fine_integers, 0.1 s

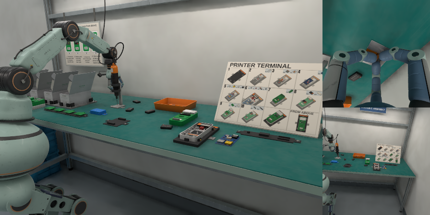R 626 53 867, 11 0 -99, 99 1 11, 9, tips 0 -8 132, 13 7 132, -13 7 132. Base. Camera -577 -1121 1172, 80 54 -25, 55 -83 -4
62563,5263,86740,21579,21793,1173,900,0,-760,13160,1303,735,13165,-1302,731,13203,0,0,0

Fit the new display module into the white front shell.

62608,4818,87140,21582,21792,1172,0,0,-579,13067,907,541,12934,-907,519,12966,2,-17,0
